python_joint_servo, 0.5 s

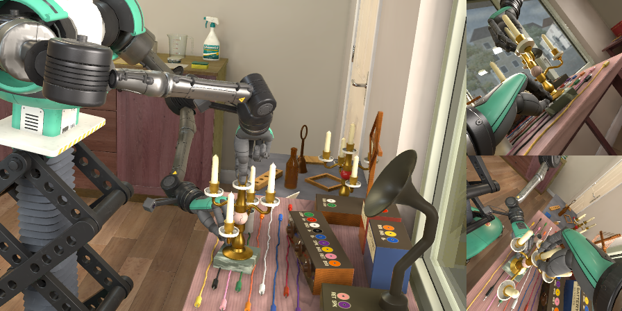R joints 99 49 -101 95 124 -61 -65, 475 -109 274, 0 0 -100, -15 99 0, 13, tips 16 33 124, 24 60 125, 6 61 125, -10 41 57, -22 41 51. L joints 51 28 -105 93 -69 -53 125, 449 -75 102, 63 -44 -64, -52 37 -77, 0, tips 16 -46 122, 25 -51 126, 6 -48 125, -10 -42 60, -22 -40 55. Torso joints 246. Base. Camera 646 -1237 703, -16 93 -32, 98 19 6
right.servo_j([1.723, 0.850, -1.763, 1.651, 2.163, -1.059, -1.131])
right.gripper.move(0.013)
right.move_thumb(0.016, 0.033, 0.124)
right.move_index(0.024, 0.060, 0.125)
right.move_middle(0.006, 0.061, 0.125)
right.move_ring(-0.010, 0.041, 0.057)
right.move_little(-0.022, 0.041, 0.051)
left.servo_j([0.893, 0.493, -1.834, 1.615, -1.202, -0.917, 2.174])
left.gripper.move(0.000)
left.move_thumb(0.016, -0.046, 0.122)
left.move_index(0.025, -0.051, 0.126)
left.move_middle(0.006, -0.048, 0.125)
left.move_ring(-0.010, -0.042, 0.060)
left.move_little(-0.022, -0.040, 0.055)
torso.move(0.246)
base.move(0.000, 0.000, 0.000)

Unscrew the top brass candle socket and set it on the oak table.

right.servo_j([1.668, 0.487, -1.696, 1.218, 2.186, -1.713, -1.996])
right.gripper.move(0.000)
right.move_thumb(0.016, 0.044, 0.120)
right.move_index(0.023, 0.054, 0.123)
right.move_middle(0.006, 0.054, 0.122)
right.move_ring(-0.011, 0.044, 0.055)
right.move_little(-0.022, 0.042, 0.051)
left.servo_j([0.892, 0.493, -1.835, 1.614, -1.201, -0.916, 2.173])
left.move_thumb(0.016, -0.047, 0.122)
left.move_index(0.023, -0.044, 0.124)
left.move_middle(0.006, -0.045, 0.124)
left.move_little(-0.021, -0.040, 0.055)
